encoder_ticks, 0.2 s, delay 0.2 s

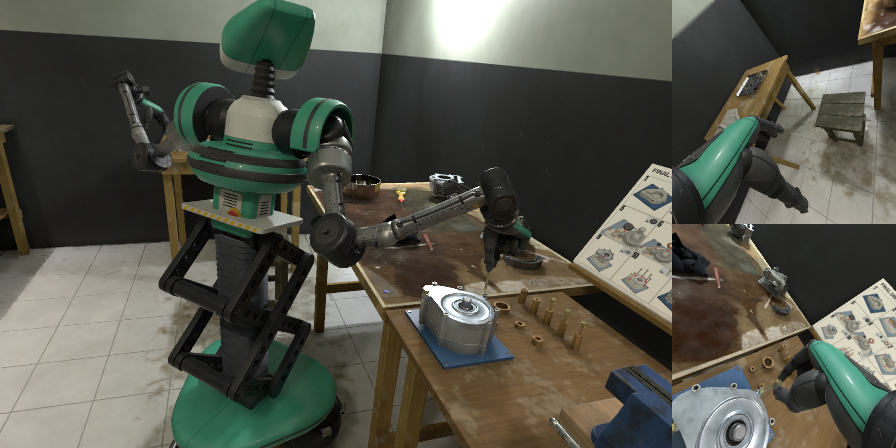R joints -39 24 104 99 85 -99 -47, 33 -658 169, 2 1 -100, 97 -24 2, 0, tips 15 36 124, 16 57 125, 7 44 63, -10 43 56, -22 41 51. L joints 5 50 79 90 59 -115 -44, 241 677 226, 0 0 -100, -100 0 0, 96, tips 15 12 123, 21 -106 124, 4 -106 125, -13 -107 122, -28 -104 102. Torso joints 200. Base. Camera -838 -746 581, 81 44 -39, 50 -86 6
1608,2325,3234,3172,3010,916,1510,0,15,36,124,16,57,125,7,44,63,-10,43,56,-22,41,51,2103,2617,2945,3074,2716,739,1550,96,15,12,123,21,-106,124,4,-106,125,-13,-107,122,-28,-104,102,200,0,0,2048

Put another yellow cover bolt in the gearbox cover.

1622,2315,3235,3167,3014,927,1493,0,15,39,123,16,54,124,7,44,66,-10,42,58,-21,40,53,2103,2617,2945,3074,2716,738,1550,96,15,12,123,21,-106,124,4,-106,125,-13,-107,122,-28,-104,102,200,0,0,2048
